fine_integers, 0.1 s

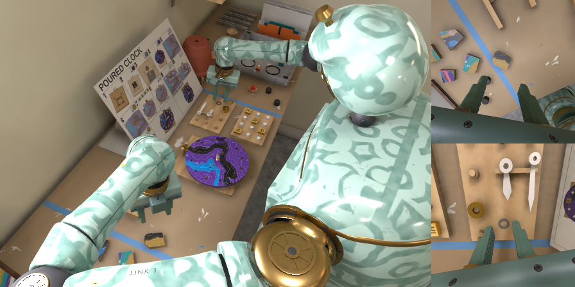R 529 -391 36, 1 1 -100, 92 38 1, 30. L 364 172 157, 1 0 -100, -56 -83 -1, 50. Base. Camera 79 463 867, 31 -59 -75, -84 -54 9
52936,-39149,3644,17465,26079,225,2957,36421,17176,15711,-30016,9112,-161,5003,0,0,0

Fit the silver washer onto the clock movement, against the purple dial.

53047,-39054,3190,17581,26008,-53,2957,36429,17204,15722,-30006,9138,-166,5003,0,0,0
